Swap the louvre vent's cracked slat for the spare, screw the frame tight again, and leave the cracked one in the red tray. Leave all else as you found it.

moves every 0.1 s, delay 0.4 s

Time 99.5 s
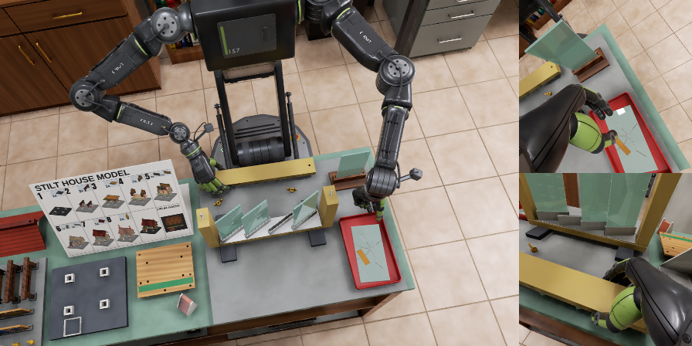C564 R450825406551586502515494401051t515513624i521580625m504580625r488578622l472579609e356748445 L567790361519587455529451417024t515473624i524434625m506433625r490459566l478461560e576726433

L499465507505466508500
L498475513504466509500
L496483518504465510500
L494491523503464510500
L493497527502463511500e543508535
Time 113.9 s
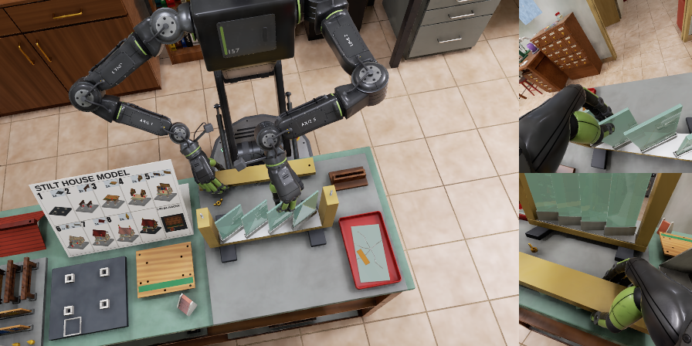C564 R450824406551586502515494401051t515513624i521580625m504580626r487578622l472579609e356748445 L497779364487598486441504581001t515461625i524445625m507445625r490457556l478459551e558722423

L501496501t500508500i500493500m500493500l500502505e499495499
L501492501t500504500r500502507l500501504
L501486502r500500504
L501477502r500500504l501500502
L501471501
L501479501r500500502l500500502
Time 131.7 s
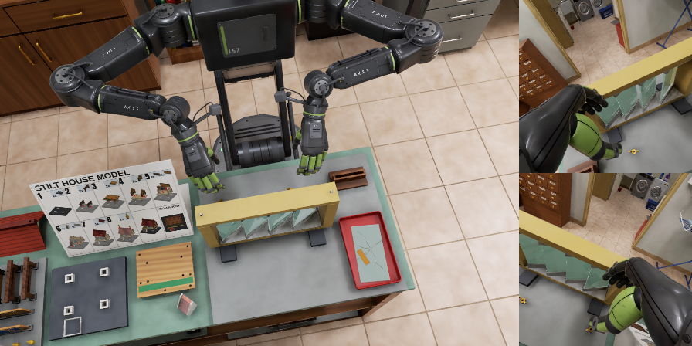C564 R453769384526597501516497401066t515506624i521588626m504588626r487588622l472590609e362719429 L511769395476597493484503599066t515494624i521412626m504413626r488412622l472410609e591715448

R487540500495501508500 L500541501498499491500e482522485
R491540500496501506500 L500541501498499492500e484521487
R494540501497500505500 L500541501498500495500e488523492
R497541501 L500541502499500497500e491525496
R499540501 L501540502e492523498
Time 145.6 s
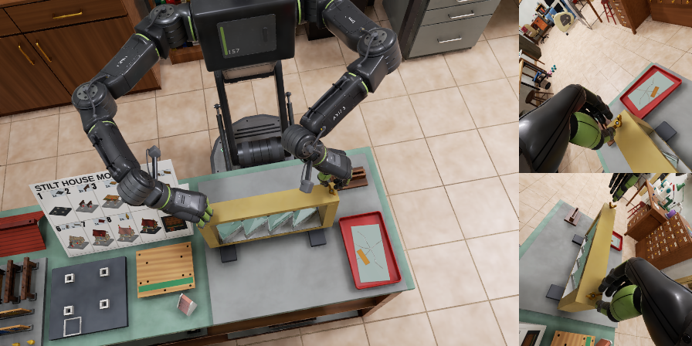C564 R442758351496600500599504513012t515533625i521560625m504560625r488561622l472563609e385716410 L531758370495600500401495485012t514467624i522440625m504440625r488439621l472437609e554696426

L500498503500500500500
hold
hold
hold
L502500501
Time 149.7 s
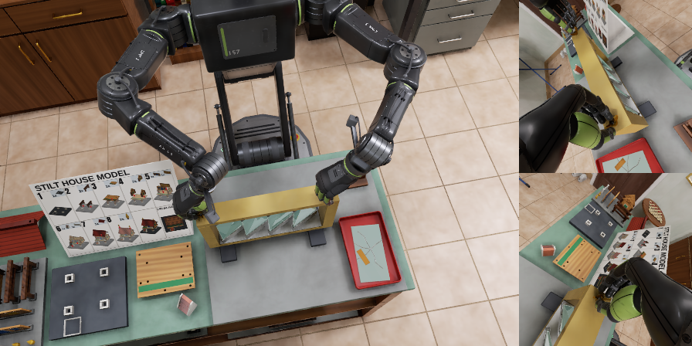C564 R443760352516598507409517462010t515534624i521560625m504557624r488561622l472563609e400698408 L533761369517598508590482538010t515467624i521444624m504440625r488439621l472437609e583717438

R502499502500448499500 L499498499500449501500
R501500503500449499500 L500498500500449501500e490487493
R501499503500449498500 L501498501500449500500
R501499503500449498500e486513506 L501498501500449500500
R501499503499450498500 L501499500500449500500
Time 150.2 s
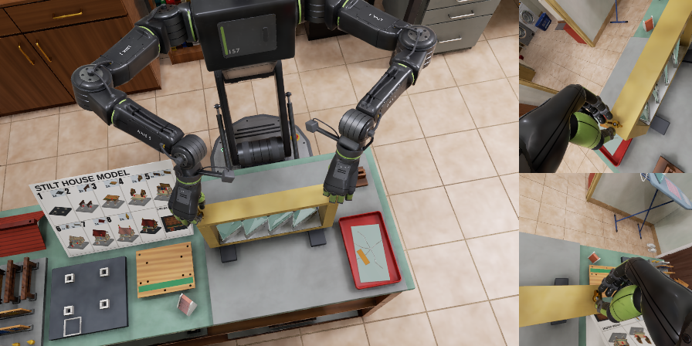C564 R444760352502598518482518403012t515533624i521560625m504560625r488561622l472563609e384701414 L532760368503598518518482597012t515467624i521440625m504440625r488439621l472437609e586710442

R501499503499450499500 L502500500500450500500e474491482
R501499503500450499500 L502500501500450500500e472489483
R501499503500449499500e513529487 L502498502500449500500
R500500504500447499500 L502499503501447501500
R499503504500444500500 L501502504501445501500e469498484
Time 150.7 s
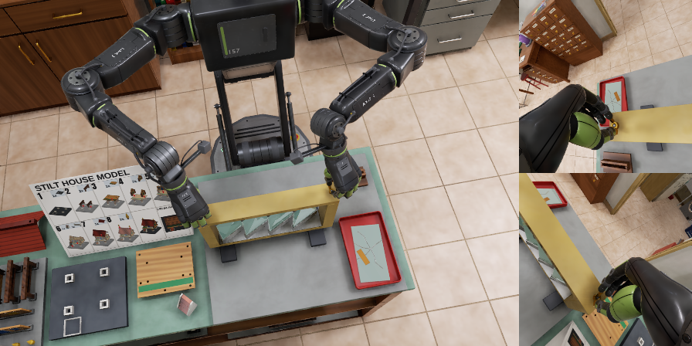C564 R443760353488598512569517429012t515533624i521560625m504560625r488561622l472563609e377708416 L533760368488598513431482570012t515467624i521440625m504440625r488439621l472437609e576705435

R500505504499443499500 L501506504501445500500e466491487
R500511504499444499500 L501510504500450500500e470494489
R499513503500463500500 L500512503499471500500e481498493
R500507501500507501500 L500508500499512500500e498494501
R500501500500543501500 L499501500500544500500e513490508
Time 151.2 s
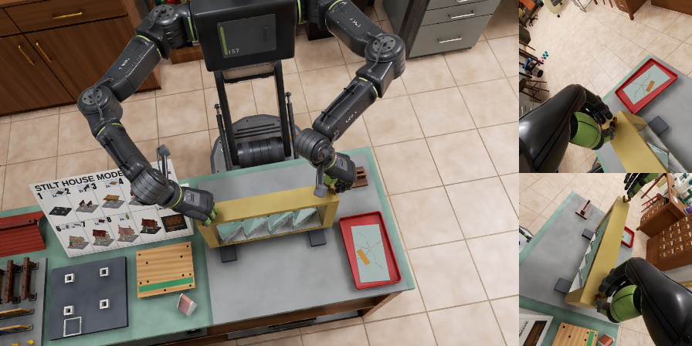C564 R443762354483599497596517521012t515533624i521560625m504560625r488561622l472563609e388718409 L533762368483598497404482479012t515467624i521440625m504440625r488439621l472437609e561701427

R499498501500555501500 L498498501500555499500
R500498500499556501500 L498498500500555499500
R501499499499555501500 L499499499500552500500
R501499497500553500500 L499500500500550500500i500503499
R500499497500552500500m500497499 L498499500500550500500i500504499
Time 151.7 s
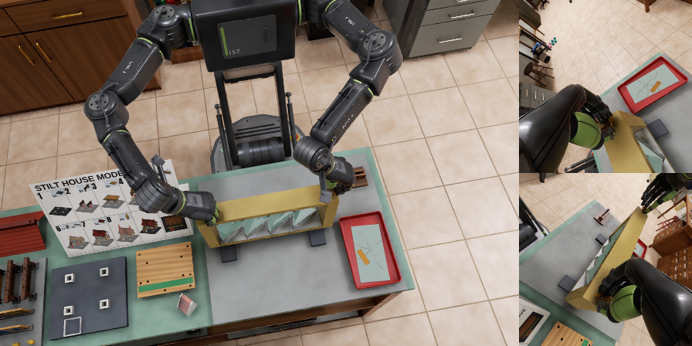C564 R443765354483598500598517502013t515533624i521560625m504562625r488561622l472563609e384719411 L533765368483598501402483506013t515467624i521438626m504440625r488439621l472437609e562697429

R498499498499552501500t500501500m500497499 L498499501500550500500
R498499499499551501500m500497500e503488499 L498499502499549500500i500504499e524508516
R498498499499551500500m500496500 L498499503499549500500
R498498500500551500500e516488491 L498499503500549500500i500504499
R498499500500550501500m500497499 L498499503500548500500
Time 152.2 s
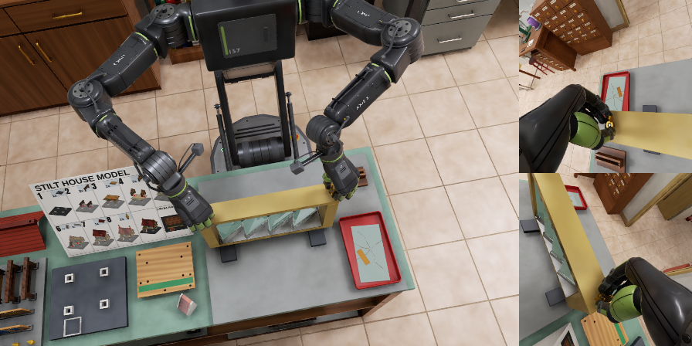C564 R444765353490598515555518419013t515533624i521560625m504562625r488561622l472563609e376716416 L533765368491598516449482584013t515467624i521438626m504440625r488439621l472437609e577699437

R498499501500549501500m500497498 L499499503500548500500
R498499501500549501500e527495486 L500500504500548500500e503516499
R499499501500549501500 L500500504500547500500i500505498e500523495
R499498502500550501500 L501499504501548500500e494536488
R499499502500553501500 L502500504501552499500t500499500e486532483
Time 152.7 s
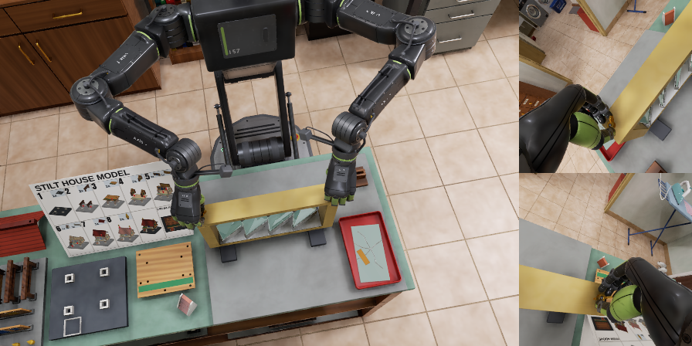C564 R443765352506598516466517407012t515533624i521560625m504560626r488561622l472563609e384711411 L532765368507598516536482592013t515467624i521439626m504440625r488439621l472437609e585706443

R499499502500556501500m499498499e537493489 L502501504501555500500
R500499503500557500500e538484492 L502500504500556500500i500505499
R500494502500535500500e527480497 L501496504500535500500
R501487501500490500500e503480504 L501489502500490499500
R502484501500456499500t501502499m501498499e482483509 L501485501500456499500i500505499
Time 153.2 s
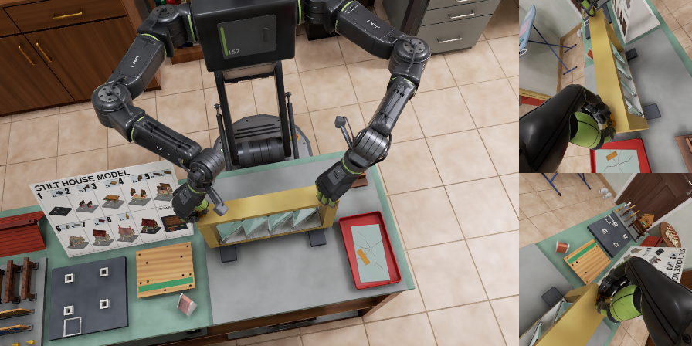C564 R443765352516599504404517477013t514532625i521560625m504560625r488561622l472563609e400708405 L533765369517598504596482523012t515466624i521439625m504440625r488439621l472437609e581718437

R502488502500445499500e473491510 L501487501499445500500
R501493501500446499500m501501501e471501509 L499491500499445501500i499500500
R501497500499449499500t500499501m500502501 L498495498500448501500i500497501
R501500499499450499500 L498499497500450500500i500496501
R501500500500450499500 L499499498500450500500
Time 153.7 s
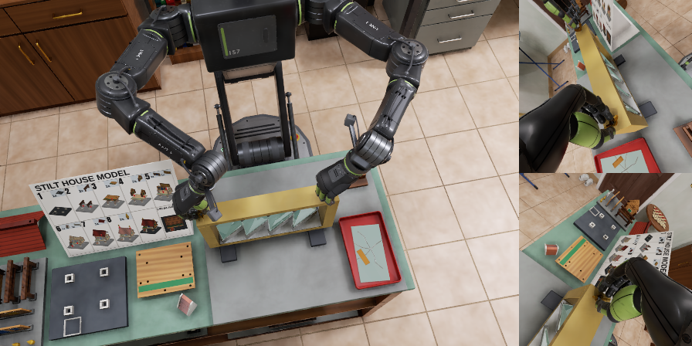C564 R443760352515598508412517456010t515534624i521560625m504559624r488561622l472563609e399699408 L533761369516598508588482544009t515466624i521444624m504440625r488439621l472437609e584715439

R501499502500450499500e475508511 L500499500500449501500
R501498503500449499500 L500498501499449501500
R502499504500449499500 L501498501499449500500
R501500503500455499500e489510505 L501499500500455500500
R500499501499474499500 L500499500500474500500
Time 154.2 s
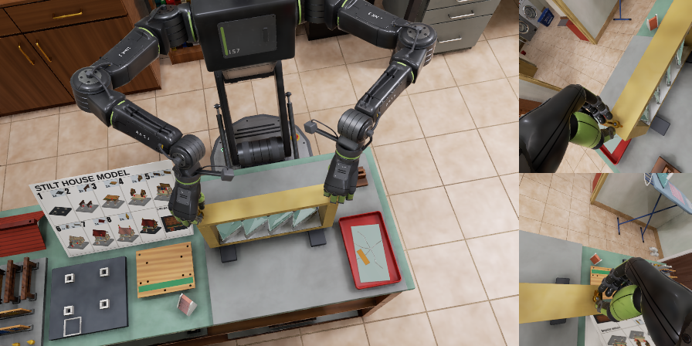C564 R444760352502598517486518403012t515533625i521560625m504560625r488561622l472563609e383702414 L532760368502598518514482597011t515466624i521440625m504440625r488439621l472437609e585708442

hold
hold
L501499502500500500500
hold
hold
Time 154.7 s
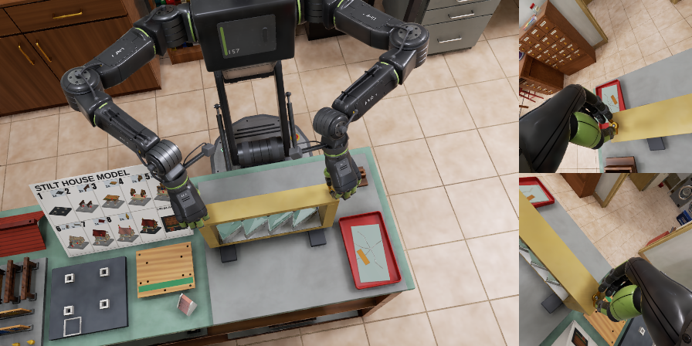C564 R443760352492599515545517412012t515533625i521560625m504560625r488561622l472563609e377706416 L532760368492599515455483588011t515466624i521440625m504440625r488439621l472437609e580705438

R499499502
hold
hold
hold
R501499502500479500500 L501499501500479500500
R501499503500458500500 L502499501500459501500e479495485
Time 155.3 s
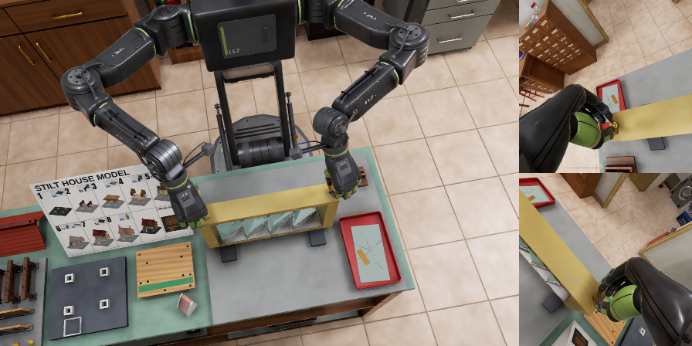C564 R443760353492599515544517412012t515533625i521560625m504560625r488561622l472563609e377706417 L532760368492598515455483588011t515466624i521440625m504440625r488439621l472437609e580705438

R500499503500451499500e505519493 L501500501500451500500
R500499503500450499500e513528487 L502499502501449500500
R500500504500447499500 L502500503501447500500
R500502505500444499500 L502501504500445500500e469498484
R500505504499442499500 L502505504500445500500e467491487
